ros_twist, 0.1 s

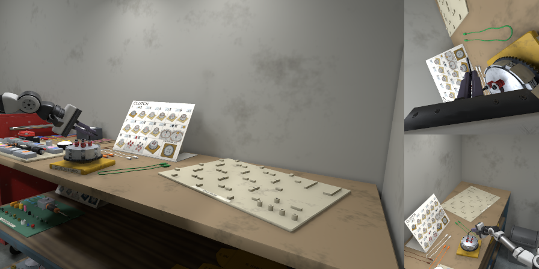R 772 63 148, 76 -41 -51, -46 23 -86, 4. Base. Camera 69 -730 299, 90 41 -14, 42 -91 4

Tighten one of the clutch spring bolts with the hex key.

twist: {linear: {x: -0.020, y: 0.033, z: 0.000}, angular: {x: 0.00, y: -0.01, z: -0.57}}
gripper: {position: 0.000}
cmd_vel: {linear: {x: 0.000, y: 0.000}, angular: {z: 0.00}}
